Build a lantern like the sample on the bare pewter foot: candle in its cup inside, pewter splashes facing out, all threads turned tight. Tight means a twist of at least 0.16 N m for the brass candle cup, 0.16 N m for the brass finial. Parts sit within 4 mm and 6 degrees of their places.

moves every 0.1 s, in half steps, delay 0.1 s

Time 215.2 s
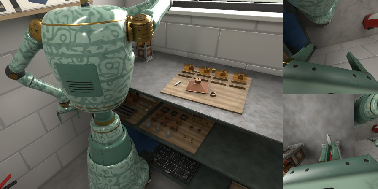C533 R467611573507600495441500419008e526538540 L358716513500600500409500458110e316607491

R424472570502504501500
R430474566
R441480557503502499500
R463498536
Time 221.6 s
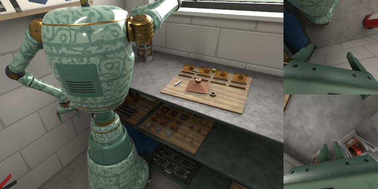C533 R490613582499600501407500462022e539538532 L358716513500600500409500458110e316607491

R598512451501534498500
R592510439500534500500
R587510431498534499500
R579510423498534499500
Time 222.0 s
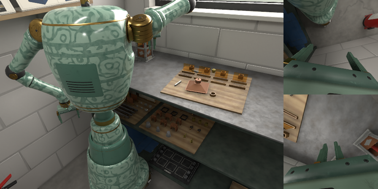C533 R511615572500600501401500487022e555539517 L358716513500600500409500458110e316607491

R571512417498534499500
R565512410498532499500
R562510407498532499500e545542391
R558510405498532499500e537552383
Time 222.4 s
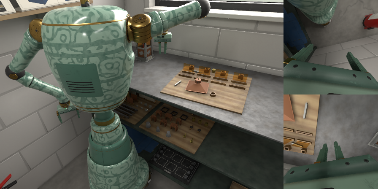C533 R527618554500600501401500512022e566542496 L358716513500600500409500458110e316607491

R558512405498532499500
R557516407498532499500
R554526410498534499500
R547548422499536497500
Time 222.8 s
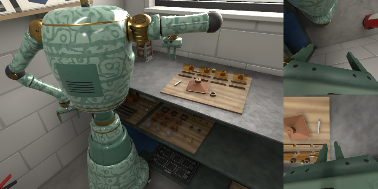C533 R539620534499600501406499535022e572553470 L358716513500600500409500458110e316607491

R533572443499536497500e492520442
R521586467498532499500e499498487
R509584489498528499500e504492517
R503574497500522500500e504498530
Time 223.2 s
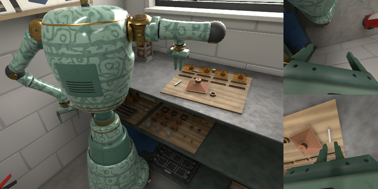C533 R546635521500600500419500558022e570558456 L358716513500600500409500458110e316606491

R500554500500512500500
R500532500501504498500
R500512500503502499500
hold
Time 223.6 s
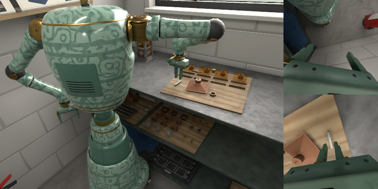C533 R547647521500600500426501567022e571558462 L358716513500600500409500458110e316606491

hold
hold
hold
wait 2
R499518497498500499504
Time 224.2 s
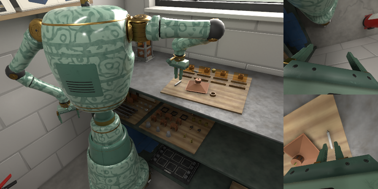C533 R547647521500600501426500567022e571558462 L358716513500600500409500458110e316606491

R498534495
R500540496
R499536497
R499522497
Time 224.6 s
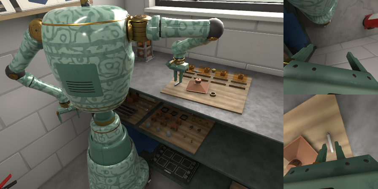C533 R547653520501600499426501567026e572558466 L358716513500600500409500458110e316606491

hold
hold
hold
hold
R500498500500502500474
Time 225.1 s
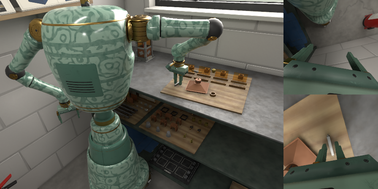C533 R547656520500600500426501567026e572559467 L358716513500600500409500458110e316606491

hold
hold
R500500500
R500496500500498500500
R499482502501496503500
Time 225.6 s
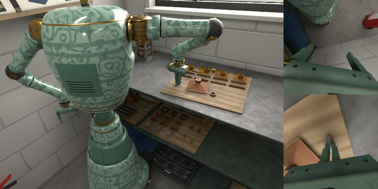C533 R547656520500600500427501568008e572559467 L358716513500600500409500458110e316606491

R499462502501490503500
R493442506499482502500
R483432514497474501500
R465436535497468501500
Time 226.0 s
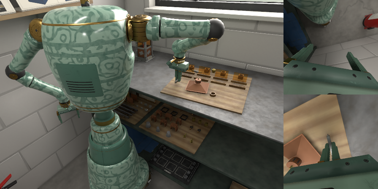C533 R546649521499600500421499562008e571558463 L358716513500600500409500458110e316606491

R448446556497464501500
R433456569497462501500
R429464574498462499500
R427466573499464502500
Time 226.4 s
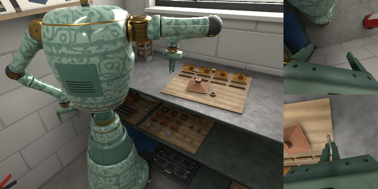C533 R536637531499600498408500539008e572556475 L358716513500600500409500458110e316606491

R424466574499464502500
R427468573499464502500
R426468575499464502500
R428468576500464500500
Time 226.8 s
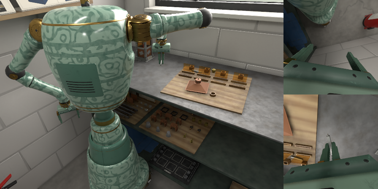C533 R520630547499600496401500513008e567552498 L358716513500600500409500458110e316606491

R426468575500464500500
R427468573498464499500
R427466573498464499500
R426466575499466502500
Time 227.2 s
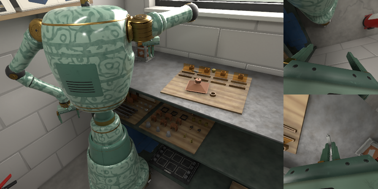C533 R505623563501600495401500486008e555548519 L358716513500600500409500458110e316606491

R429468574499466502500
R429468574500464500500
R429468574501464498500
R429468574501464498500
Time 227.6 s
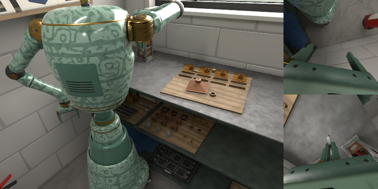C533 R489616580502600493408499460008e538547534 L358716513500600500409500458110e316606491

R429468574501464498500
R431470575501466498500
R432470573501466498500
R437472566501468498500
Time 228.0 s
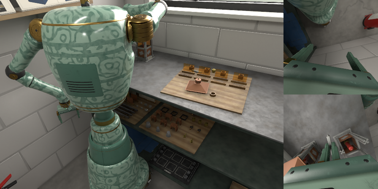C533 R473609596505600493422499437008e517547545 L358716513500600500409500458110e316606491

R448478556503472499500
R470498535503482499500
R489516515503490499500
R501516507
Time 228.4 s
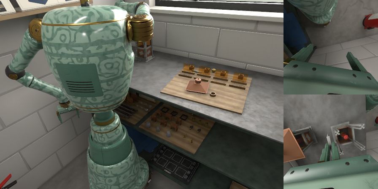C533 R461605608506600494437499422008e495549548 L358716513500600500409500458110e316606491

hold
R501500498500500500500
R501500498
hold
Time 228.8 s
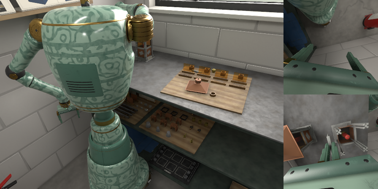C533 R461608608507600495438500421008e494551548 L358716513500600500409500458110e316606491

hold
hold
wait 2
R491498492
R480498485
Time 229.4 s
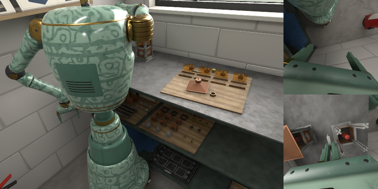C533 R461608608507600495438500421008e494551549 L358716513500600500409500458110e316606491

R475500478
R471502477
R475506483
R482510490
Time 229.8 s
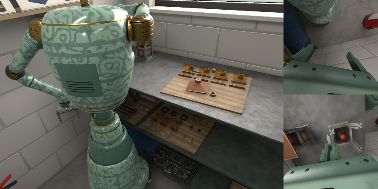C533 R456608605507600495438500421008e495550548 L358716513500600500409500458110e316606491

R492514494
R499514497
R499508502
R497502503
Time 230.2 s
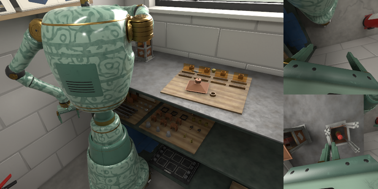C533 R454611603507600494438500421008e494552549 L358716513500600500409500458110e316606491

R497504501505500504500
R500508500507500509500
R503508497507500509500
R503508497505500509500
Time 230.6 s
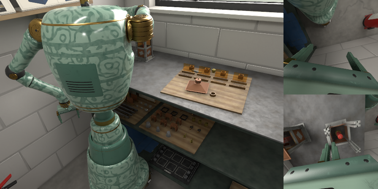C533 R453612604504600497438500421008e496553549 L358716513500600500409500458110e316606491

R501504498504500506500
hold
hold
R501514498
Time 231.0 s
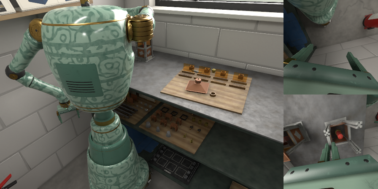C533 R454614603499600500438500421008e501553548 L358716513500600500409500458110e316606491

R501532498501500498500
R500550500
R500558500e491528501
R501560498e494528499
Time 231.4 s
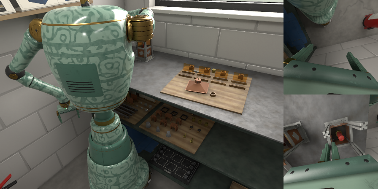C533 R454620603500600500438500421008e500557548 L358716513500600500409500458110e316606491

R501554498500500500500
R501540498
R500526500
hold
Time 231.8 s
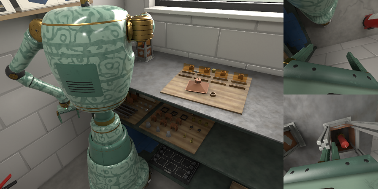C533 R454632603500600500438500421008e498563548 L358716513500600500409500458110e316607491

R501502498
R501498498
hold
R500500500500500500514
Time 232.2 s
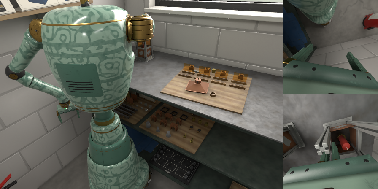C533 R454633603500600500438500421008e498564548 L358716513500600500409500458110e316606491

hold
hold
hold
R501496498
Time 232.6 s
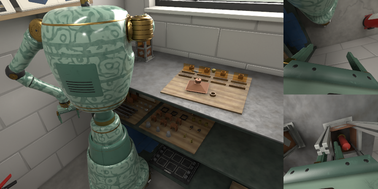C533 R454634603500600500438500421022e498564548 L358716513500600500409500458110e316606491

R500480500
R500462500
R500440500
R500422500
